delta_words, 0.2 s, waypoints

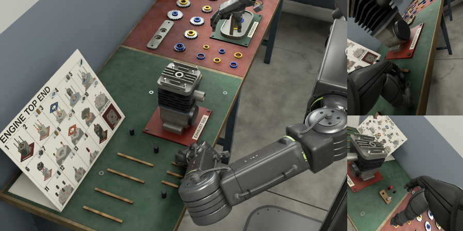R 186 889 1243, 1 100 0, -99 1 13, 74, tips 12 -4 105, 20 83 105, 5 83 106, -8 34 55, -18 33 50. L 59 1150 850, 0 100 0, 46 0 -89, 15, tips 14 -20 91, 14 -59 92, 5 -36 62, -8 -34 56, -18 -33 50. Base. Camera 1954, 0 73 68, 100 -1 0

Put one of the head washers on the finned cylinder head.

R right 0 close 1t500500500i500499500m499500500r500500500l500500500 L down 6 open 1t500500500i500500500m500500501r500500500l501500499 B500500500
